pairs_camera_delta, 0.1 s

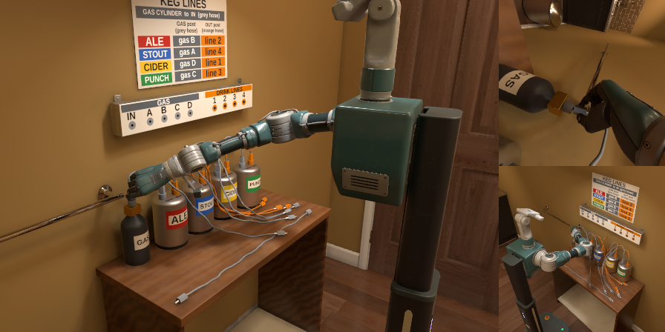R -367 87 1257, -75 31 59, -50 32 -81, 2, tips 10 37 122, 15 63 125, 6 45 62, -10 44 56, -22 42 50. Base. Camera 727, 1 -95 -32

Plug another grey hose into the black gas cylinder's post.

position x=+2 y=+10 z=+9 rotation rx=+0.3 ry=-2.9 rz=-2.2 grip=-2 thumb thumb_x=+10 thumb_y=+34 thumb_z=-18 index index_x=+8 index_y=-39 index_z=-22 middle middle_x=+0 middle_y=+0 middle_z=+0 ring ring_x=+0 ring_y=+0 ring_z=-1 little little_x=+0 little_y=+1 little_z=-1 | base forward=+0 left=+0 turn_left=+0.0
